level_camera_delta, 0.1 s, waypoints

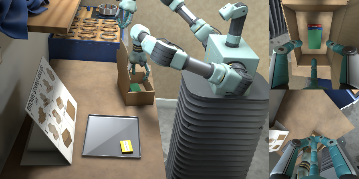R -19 627 1680, -25 96 -7, 93 26 24, 0, tips 0 -6 146, 7 5 147, -7 5 147. L 73 832 1502, 0 100 0, -72 0 -69, 73, tips 0 45 147, 40 -23 147, -36 -21 147. Base. Camera 1787, 4 52 85, 100 -8 0

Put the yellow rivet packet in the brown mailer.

R500500500500502500501t500502499i496499498m504498498 L519474442500500500509t500503500i503498500m495497500 B500500500
